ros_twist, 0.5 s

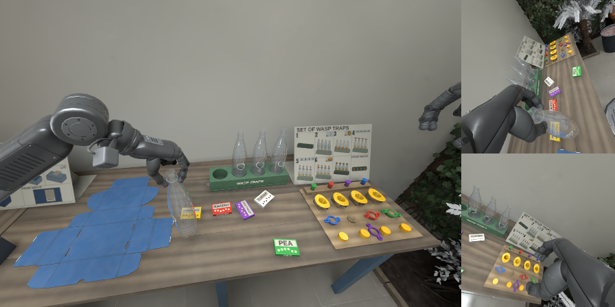R 377 -440 482, 0 0 -100, 100 -8 0, 52, tips 15 13 124, 24 80 125, 7 80 125, -10 40 66, -21 39 59. L 387 153 334, 2 -1 -100, -55 83 -2, 23, tips 15 -27 124, 24 -64 125, 6 -65 125, -10 -41 57, -22 -42 51. Base. Head 0 36. Camera 81 -1 644, 81 0 -59, 0 -100 0

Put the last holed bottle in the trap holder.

right_twist: {linear: {x: 0.001, y: 0.000, z: 0.000}, angular: {x: 0.00, y: 0.00, z: 0.00}}
right_gripper: {position: 0.052}
right_thumb: {thumb_x: 0.000, thumb_y: 0.000, thumb_z: 0.000}
right_index: {index_x: 0.000, index_y: 0.000, index_z: 0.000}
right_middle: {middle_x: 0.000, middle_y: 0.000, middle_z: 0.000}
right_ring: {ring_x: 0.000, ring_y: 0.000, ring_z: 0.000}
right_little: {little_x: 0.000, little_y: 0.000, little_z: 0.000}
left_twist: {linear: {x: 0.186, y: -0.064, z: 0.074}, angular: {x: -0.05, y: -0.08, z: 0.65}}
left_gripper: {position: 0.007}
left_thumb: {thumb_x: 0.002, thumb_y: -0.010, thumb_z: -0.002}
left_index: {index_x: -0.001, index_y: 0.003, index_z: 0.000}
left_middle: {middle_x: 0.000, middle_y: 0.005, middle_z: 0.000}
left_ring: {ring_x: 0.001, ring_y: -0.002, ring_z: -0.002}
left_little: {little_x: 0.000, little_y: 0.000, little_z: 0.000}
cmd_vel: {linear: {x: 0.000, y: 0.000}, angular: {z: 0.000}}
head: {pan: 0.00, tilt: 0.00}
